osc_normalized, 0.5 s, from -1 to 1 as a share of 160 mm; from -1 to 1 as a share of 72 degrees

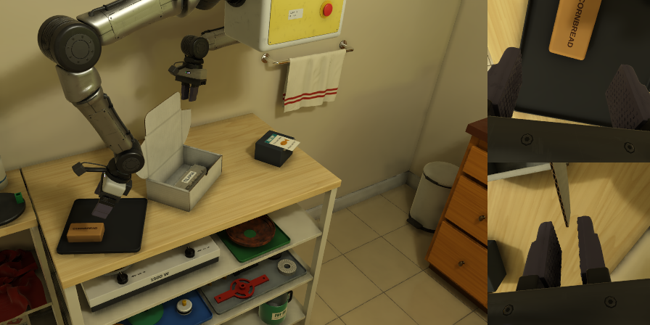R 305 138 246, -15 24 -96, 85 52 0, 19. L 41 571 137, 25 43 -87, 90 -43 4, 78. Base. Camera -939 853 912, 66 -52 -55, -59 -81 5

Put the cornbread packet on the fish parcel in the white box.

[0.000, 0.000, 0.000, 0.000, 0.000, 0.000, 0.60, 0.113, 0.134, -0.029, 0.020, 0.024, -0.067, -0.67, 0.000, 0.000, 0.000]
